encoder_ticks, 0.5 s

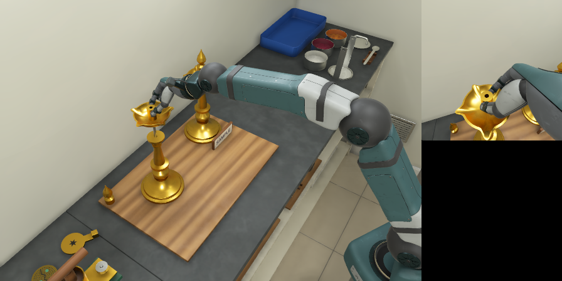R joints 59 29 72 28 54, 467 -608 363, 63 -10 -77, -16 -99 0, 9, tips 16 30 124, 15 63 126, 7 45 62. Torso joints 638. Base. Camera 685 193 1045, -32 -63 -71, -89 45 0
2720,2373,2865,2363,2665,9,16,30,124,15,63,126,7,45,62,638,0,0,2048

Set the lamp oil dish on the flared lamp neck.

2721,2374,2885,2342,2665,0,19,56,115,20,37,115,7,45,63,638,0,0,2048
